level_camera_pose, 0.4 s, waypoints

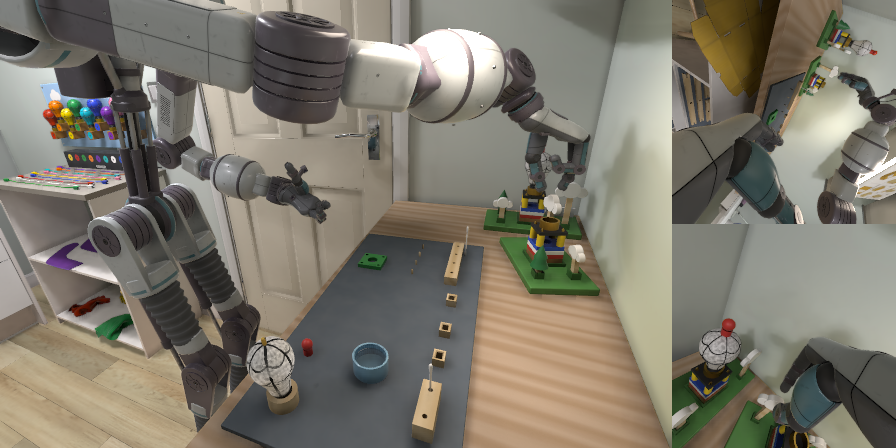R 451 252 726, 4 100 -1, 98 -4 -19, 9, tips 21 37 153, 23 80 155, 9 53 91. L -96 269 869, 10 -62 -77, -60 -66 45, 119, tips 21 14 152, 30 -130 154, 6 -130 154. Base. Camera 415, -3 40 92, 100 7 0
R613563432504600499598496481009t500500500i500500500m500500500 L476567467510438423440434545119t500500500i500500500m500500500 B500500500

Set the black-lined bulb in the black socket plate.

R612563432504600499598496481009
